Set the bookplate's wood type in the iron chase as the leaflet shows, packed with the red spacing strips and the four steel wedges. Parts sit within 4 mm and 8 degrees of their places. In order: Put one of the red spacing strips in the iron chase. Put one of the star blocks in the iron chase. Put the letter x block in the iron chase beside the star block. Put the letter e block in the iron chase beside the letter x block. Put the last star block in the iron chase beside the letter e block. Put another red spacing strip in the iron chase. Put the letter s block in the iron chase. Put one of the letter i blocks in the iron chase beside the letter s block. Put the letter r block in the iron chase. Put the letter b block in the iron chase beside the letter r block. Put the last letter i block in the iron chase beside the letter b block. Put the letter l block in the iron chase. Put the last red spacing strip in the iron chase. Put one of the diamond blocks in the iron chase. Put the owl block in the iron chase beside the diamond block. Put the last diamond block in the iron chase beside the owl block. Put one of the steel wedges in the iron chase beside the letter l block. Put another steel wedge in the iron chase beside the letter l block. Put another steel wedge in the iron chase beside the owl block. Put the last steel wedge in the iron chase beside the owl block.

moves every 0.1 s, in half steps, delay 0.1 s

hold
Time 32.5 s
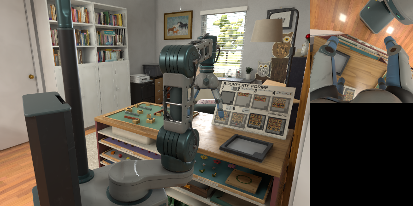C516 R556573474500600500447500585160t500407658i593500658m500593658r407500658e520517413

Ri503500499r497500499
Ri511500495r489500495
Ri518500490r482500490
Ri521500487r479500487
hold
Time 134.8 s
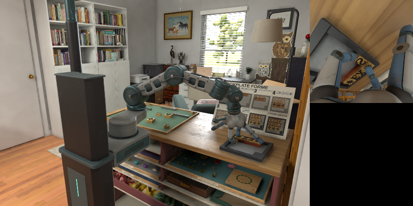C516 R606622508522594526562466571041t500470658i624500638m500530658r376500638e528541511

R494478496
R496462500
R491446510496502502500
R483438521492506506500t500498501m500502500
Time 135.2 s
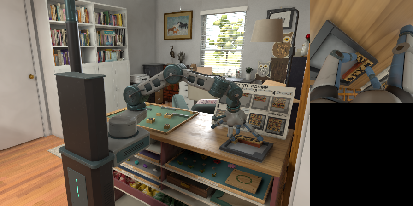C516 R605617507523594526561465571041t500470657i624500638m500530658r376500638e527538511

R466452542487514511500
R451474563485520515500t500499500
R431490586481528517500e431480586
R416496602479532519500e427484592
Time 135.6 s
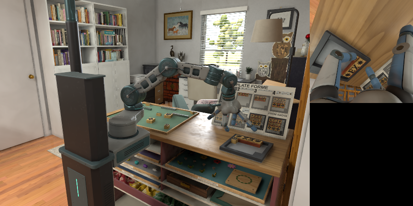C516 R599608515518597517570475567044t500468658i624500638m500531658r376500638e519531521

R406500611481536521500
R406502611485538521500
R406500613489538517500
R402500613491538514500
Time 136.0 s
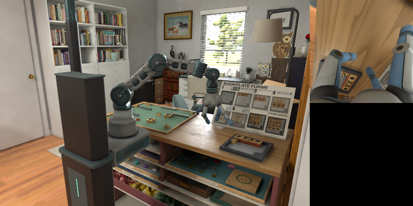C516 R580607536507600502587493549044t500468657i624500638m500532658r376500638e505526538

R402500613496538508500e433484547
R404500611498536504500e426490536
R404500611500536502500
R404500611500536500500
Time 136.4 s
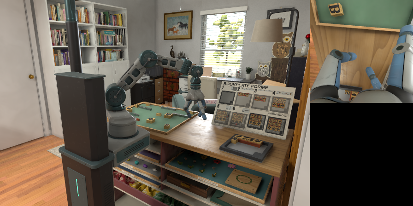C516 R559607560501600497597500523044t500468657i624500638m500532658r376500638e490523548

R406502611500536500500
R404500609500538502500
R406500609502538502500
R406504609502536502500e456506530
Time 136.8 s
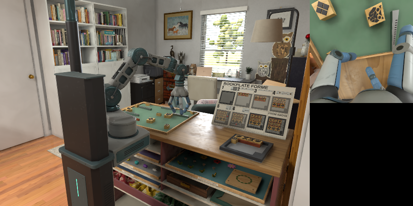C516 R538607583500600496600499496044t500468657i624500638m500532658r376500638e476520555

R408512609502536500500e460512536
R410518603500534500500e464518538
R423524588500530500500
R440526571502524500500
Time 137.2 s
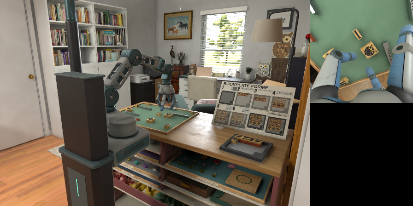C516 R518609606500600496595499469044t500468657i624500638m500532658r376500638e467522563

R459522550502516500500
R474514529502510502500
R489508511
hold
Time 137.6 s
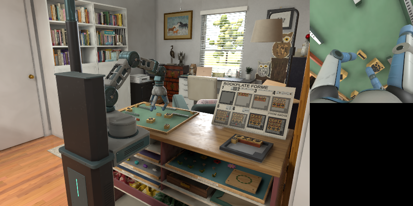C516 R508614618499600496590500457044t500468657i624500638m500532658r376500638e465525568

R502500500
hold
R502502500
R500518500
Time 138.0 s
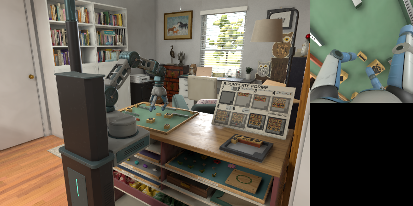C516 R508614618498600497590500456044t500468657i624500638m500532658r376500638e465525568

R500534500
R500538500
R500532500
R500522498
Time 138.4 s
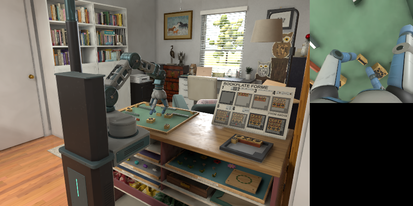C516 R508621618498600497590500456044t500468657i624500638m500532658r376500638e466527569

R500516500t500504500m500494499
hold
R500502500t500504500m500494500
Rt500504500m500495500
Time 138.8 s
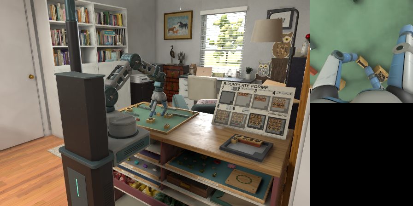C516 R508623618498600497590500456036t500472657i624500638m500527657r376500638e467528570

Rt500504500m500496500
Rt500504500m500495500
Rt500502499m500496498
Rt500503498i496500503m500493497r504500503
Ri494500506m500493496r506500506
